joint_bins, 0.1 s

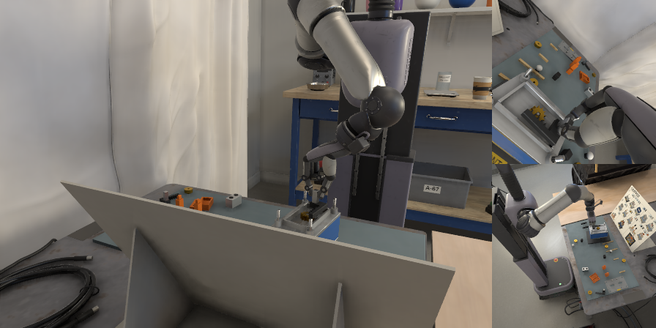R joints 115 -7 37 83 121 82 -13, 466 -29 881, 4 -3 -100, -19 -98 2, 0, tips 14 31 105, 14 50 105, 5 37 56, -8 35 50. Torso joints 776. Base. Camera 1101 138 1146, -85 -43 -31, -45 89 0

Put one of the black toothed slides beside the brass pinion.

127 127 127 128 128 127 129 0 128 128 128 128 128 128 128 128 128 128 128 128 128 128 128 128
